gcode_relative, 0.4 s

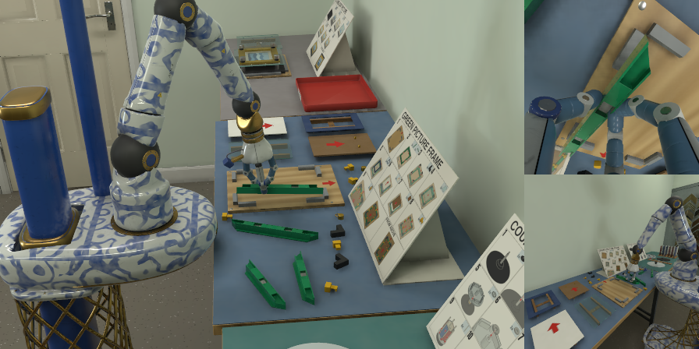R 360 229 66, 14 4 -99, 0 100 4, 11, tips 0 -19 145, 5 9 141, -6 9 141. Base. Camera 287 -1356 901, 4 89 -45, 100 -6 -4

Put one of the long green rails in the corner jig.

G91 G1 X-0.9 Y8.5 Z-3.7 A0.0 B0.0 C0.0 S0.0
